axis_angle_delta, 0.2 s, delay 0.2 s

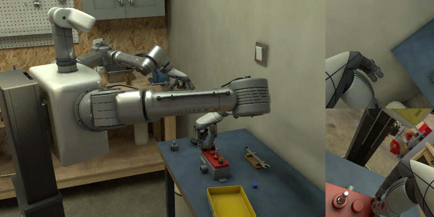R 500 -171 83, 0 0 -100, -84 55 0, 2, tips 16 37 135, 17 64 136, 7 47 80, -11 43 71. L 606 127 182, 0 0 -100, -95 31 0, 67, tips 12 -9 134, 26 -92 136, 6 -93 136, -11 -44 71. Base. Camera -232 -1016 692, 50 78 -37, 83 -55 -4

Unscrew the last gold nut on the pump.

right position: -0.1 0.0 0.0; rotation: 0.00 -0.01 1.00 37.6; gripper: 0.0; thumb: 0.2 1.8 -0.6; index: 0.4 -2.0 -0.7; middle: 0.0 0.0 -0.5; ring: 0.0 0.0 -0.5
left position: 0.0 0.0 0.0; rotation: 0.94 -0.35 -0.04 0.1; gripper: 6.7; thumb: 0.0 0.0 0.0; index: 0.0 0.0 0.0; middle: 0.0 0.0 0.0; ring: 0.0 0.0 0.0
base: 0.0 0.0 0.0
